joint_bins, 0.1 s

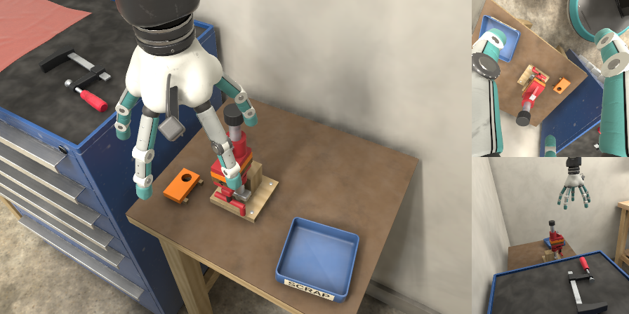R joints 10 12 115 0 54 -100, 513 -76 1125, 0 0 -100, 0 100 0, 158, tips 0 -90 147, 85 -28 147, 53 73 147, -53 73 147, -85 -28 147. Torso joints 782. Base. Camera 338 -395 1504, 40 51 -76, 74 -67 -5

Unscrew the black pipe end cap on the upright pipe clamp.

128 128 127 128 128 128 255 128 128 128 128 128 128 128 128 128 128 128 128 128 128 128 120 128 128 128
